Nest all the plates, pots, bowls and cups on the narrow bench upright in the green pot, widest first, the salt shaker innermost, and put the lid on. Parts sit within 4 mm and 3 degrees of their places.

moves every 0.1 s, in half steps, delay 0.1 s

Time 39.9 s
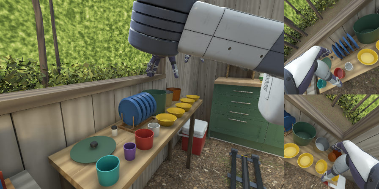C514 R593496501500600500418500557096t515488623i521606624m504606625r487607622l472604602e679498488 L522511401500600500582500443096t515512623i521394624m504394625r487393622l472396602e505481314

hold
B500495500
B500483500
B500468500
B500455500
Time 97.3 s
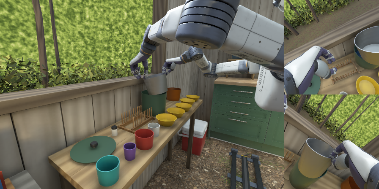C514 R538517478465590525426457552000t502547620i519547624m507556627r490543556l478541551e629514508 L498517433514597521582500443020t515471624i524436625m506436625r490460566l479461560e529478327

hold
hold
hold
R499506502499498502500
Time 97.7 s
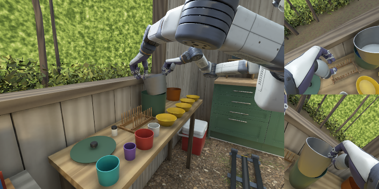C514 R538518478465590525426457552000t504547620i524546623m509556627r490543556l478541551e629514508 L498517433515597521582500443020t515471624i524436625m506436625r490460566l479461560e529478327

R501506507500498504500
R502506513500498509500
R505506521501498512500
R507506526500500513500
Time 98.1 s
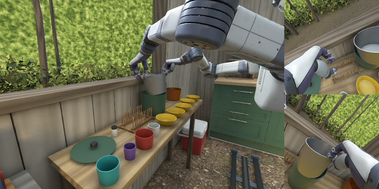C514 R538519480460588525428453552000t504547620i524545622m509556627r490543556l478541551e632516510 L498517433515597521582500443020t515471624i524436625m506436625r490460566l479461560e529478327

R507502526501500516500
R507500522500500513500
R506500514502500510500i496492497
R503500506
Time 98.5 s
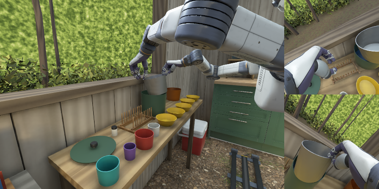C514 R539519484452584525433447552000t503548620i523544622m509556627r490543556l478541551e638519512 L498517433515597521582500443020t515471624i524436625m506436625r490460566l479461560e529478327

R501500503
Ri497491496m496480489
hold
hold
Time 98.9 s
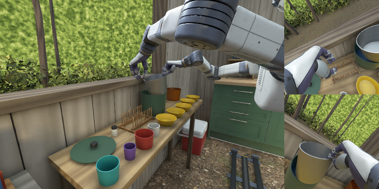C514 R539519485452584525433446552000t501549619i521544623m507556627r490543556l478541551e639519512 L498517433515597521582500443020t515471624i524436625m506436625r490460566l479461560e529478327

R497500501
R494502503499500502500
R488508505
R485514508
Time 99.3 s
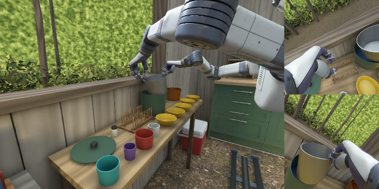C514 R538520485452584525433446552000t501549619i521544623m506556627r490543556l478541551e638520512 L498517433515597521582500443020t515471624i524436625m506436625r490460566l479461560e529478327

R487520507
R493526505
R499530502e507512499
R499530502e509512500
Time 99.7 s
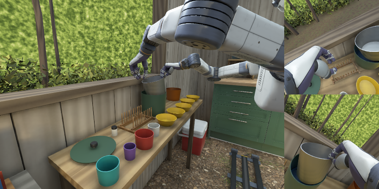C514 R536525486452584525433446552000t501549619i521544623m506556627r490543556l478541551e639522511 L498517433515597521582500443020t515471624i524436625m506436625r490460566l479461560e529478327

R502526501e510506503
R502520501e508506502
R500508500e503506499
hold
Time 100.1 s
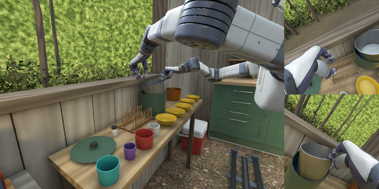C514 R536530487452584525433446552000t501549619i521544623m506556627r490543556l478541551e640524511 L498517433515597521582500443020t515471624i524436625m506436625r490460566l479461560e529478327

hold
hold
R502506501
R502514501
